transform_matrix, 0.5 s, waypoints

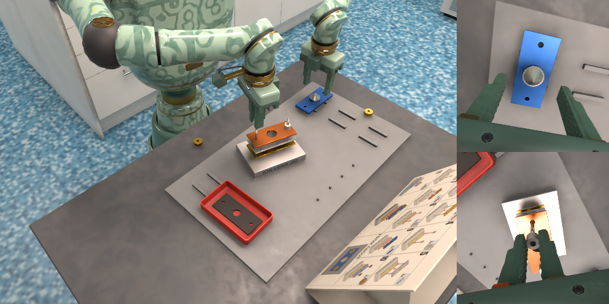R 505 -28 1036, -1 1 -100, -99 15 1, 15. L 418 250 956, 0 1 -100, 98 19 0, 62. Base. Camera 1038 -434 1668, -57 35 -74, 54 84 -2
right matrix: -0.154 -0.988 -0.009 0.505 -0.988 0.154 0.006 -0.028 -0.005 0.010 -1.000 1.036; gripper: 0.015
left matrix: -0.187 0.982 0.003 0.418 0.982 0.187 0.005 0.250 0.005 0.004 -1.000 0.956; gripper: 0.062
base: 0.000 0.000 0.000

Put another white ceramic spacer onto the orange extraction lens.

right matrix: -0.162 -0.987 -0.003 0.505 -0.987 0.162 0.006 -0.028 -0.005 0.004 -1.000 1.017; gripper: 0.012
left matrix: -0.187 0.982 0.003 0.419 0.982 0.187 0.005 0.250 0.005 0.004 -1.000 0.956
base: 0.000 -0.001 -0.001
